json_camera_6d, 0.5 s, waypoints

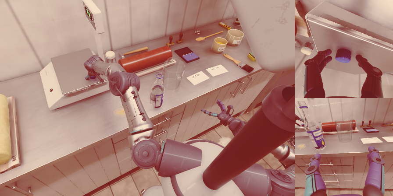R 295 38 813, -52 -54 66, 85 -38 36, 83, tips 0 -50 96, 8 49 96, -8 49 97. L -281 -114 912, -30 17 94, -75 57 -34, 45, tips 0 28 96, 8 -28 97, -8 -28 97. Camera 759, 4 -64 -77
{"right": {"position": [0.295, 0.038, 0.813], "rotation": [-0.055, -0.747, -0.663, 0.850, -0.383, 0.361], "gripper": 0.083, "thumb": [0.000, -0.050, 0.096], "index": [0.008, 0.049, 0.096], "middle": [-0.008, 0.049, 0.097]}, "left": {"position": [-0.281, -0.114, 0.912], "rotation": [0.593, 0.804, 0.044, -0.747, 0.569, -0.344], "gripper": 0.045, "thumb": [0.000, 0.028, 0.096], "index": [0.008, -0.028, 0.097], "middle": [-0.008, -0.028, 0.097]}}

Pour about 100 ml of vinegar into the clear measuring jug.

{"right": {"position": [0.295, 0.039, 0.812], "rotation": [-0.055, -0.747, -0.662, 0.851, -0.383, 0.361], "gripper": 0.083, "thumb": [0.000, -0.049, 0.096], "index": [0.008, 0.049, 0.096], "middle": [-0.008, 0.050, 0.097]}, "left": {"position": [-0.249, -0.115, 0.863], "rotation": [0.720, 0.694, -0.020, -0.668, 0.685, -0.292], "gripper": 0.063, "thumb": [0.000, 0.039, 0.096], "index": [0.008, -0.038, 0.097], "middle": [-0.008, -0.038, 0.097]}}
